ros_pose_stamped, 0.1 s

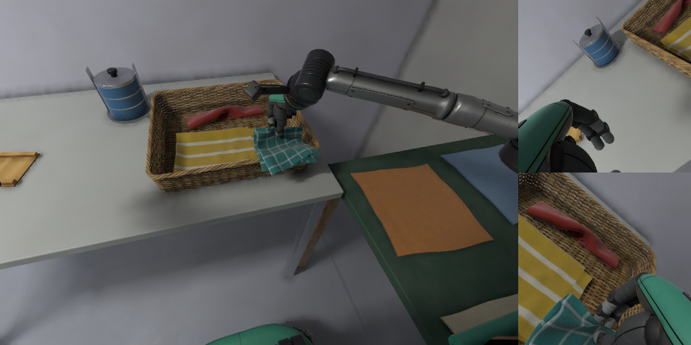R 560 -196 113, 0 0 -100, 100 0 0, 1, tips 13 39 123, 23 54 125, 7 56 125, -10 43 56, -22 42 51. L 420 330 201, 0 1 -100, -100 9 0, 31, tips 15 -24 124, 24 -69 125, 6 -70 125, -10 -40 66, -21 -39 59. Base. Head -15 44. Camera 124 -21 493, 62 -19 -76, -26 -97 3
right_pose: {position: {x: 0.5604, y: -0.1957, z: 0.1128}, orientation: {x: -0.707, y: -0.707, z: 0.001, w: 0.003}}
right_gripper: {position: 0.0009}
right_thumb: {thumb_x: 0.0126, thumb_y: 0.0392, thumb_z: 0.1232}
right_index: {index_x: 0.0233, index_y: 0.0538, index_z: 0.1248}
right_middle: {middle_x: 0.0066, middle_y: 0.0563, middle_z: 0.1253}
right_ring: {ring_x: -0.0101, ring_y: 0.0429, ring_z: 0.0558}
right_little: {little_x: -0.0221, little_y: 0.0416, little_z: 0.0508}
left_pose: {position: {x: 0.4196, y: 0.3298, z: 0.2010}, orientation: {x: -0.676, y: 0.737, z: 0.002, w: 0.003}}
left_gripper: {position: 0.0307}
left_thumb: {thumb_x: 0.0151, thumb_y: -0.0239, thumb_z: 0.1245}
left_index: {index_x: 0.0236, index_y: -0.0694, index_z: 0.1252}
left_middle: {middle_x: 0.0063, middle_y: -0.0697, middle_z: 0.1249}
left_ring: {ring_x: -0.0100, ring_y: -0.0404, ring_z: 0.0661}
left_little: {little_x: -0.0210, little_y: -0.0393, little_z: 0.0591}
base: {forward: 0.0000, left: 0.0000, turn_left: 0.000}
head: {pan: -0.262, tilt: 0.767}

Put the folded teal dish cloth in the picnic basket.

right_pose: {position: {x: 0.5654, y: -0.1949, z: 0.1059}, orientation: {x: -0.710, y: -0.704, z: 0.001, w: 0.003}}
right_gripper: {position: 0.0000}
right_thumb: {thumb_x: 0.0174, thumb_y: 0.0573, thumb_z: 0.1161}
right_index: {index_x: 0.0213, index_y: 0.0445, index_z: 0.1209}
right_middle: {middle_x: 0.0055, middle_y: 0.0453, middle_z: 0.1199}
right_ring: {ring_x: -0.0106, ring_y: 0.0424, ring_z: 0.0564}
right_little: {little_x: -0.0214, little_y: 0.0417, little_z: 0.0514}
left_gripper: {position: 0.0305}
left_thumb: {thumb_x: 0.0152, thumb_y: -0.0241, thumb_z: 0.1239}
left_index: {index_x: 0.0239, index_y: -0.0700, index_z: 0.1260}
left_middle: {middle_x: 0.0063, middle_y: -0.0696, middle_z: 0.1248}
left_ring: {ring_x: -0.0100, ring_y: -0.0404, ring_z: 0.0662}
left_little: {little_x: -0.0214, little_y: -0.0396, little_z: 0.0587}
